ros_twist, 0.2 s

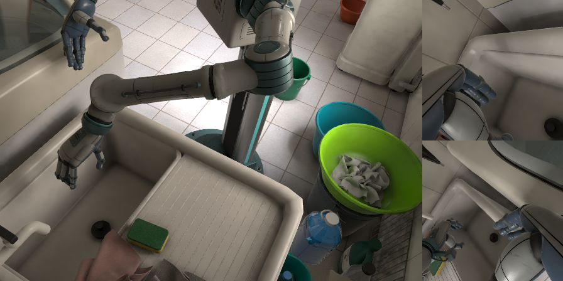R 532 120 1012, -17 92 -34, 77 -10 -63, 93, tips 15 -10 122, 21 103 119, 4 105 123, -13 105 119, -28 101 98. L 621 352 844, -5 18 -98, -99 -15 3, 56, tips 15 -12 122, 21 -83 123, 4 -83 123, -13 -84 119, -28 -85 106. Camera 603 864 1566, -34 -53 -78, -90 42 11

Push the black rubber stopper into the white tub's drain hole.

right_twist: {linear: {x: 0.000, y: 0.000, z: 0.000}, angular: {x: 0.00, y: 0.00, z: 0.00}}
right_gripper: {position: 0.093}
right_thumb: {thumb_x: 0.000, thumb_y: 0.000, thumb_z: 0.000}
right_index: {index_x: 0.000, index_y: 0.000, index_z: 0.000}
right_middle: {middle_x: 0.000, middle_y: 0.000, middle_z: 0.000}
right_ring: {ring_x: 0.000, ring_y: 0.000, ring_z: 0.000}
right_little: {little_x: 0.000, little_y: 0.000, little_z: 0.000}
left_twist: {linear: {x: -0.007, y: -0.029, z: 0.070}, angular: {x: 0.00, y: 0.00, z: 0.00}}
left_gripper: {position: 0.057}
left_thumb: {thumb_x: 0.000, thumb_y: 0.000, thumb_z: 0.000}
left_index: {index_x: 0.000, index_y: 0.000, index_z: 0.000}
left_middle: {middle_x: 0.000, middle_y: 0.000, middle_z: 0.000}
left_ring: {ring_x: 0.000, ring_y: 0.000, ring_z: 0.000}
left_little: {little_x: 0.000, little_y: 0.000, little_z: 0.000}
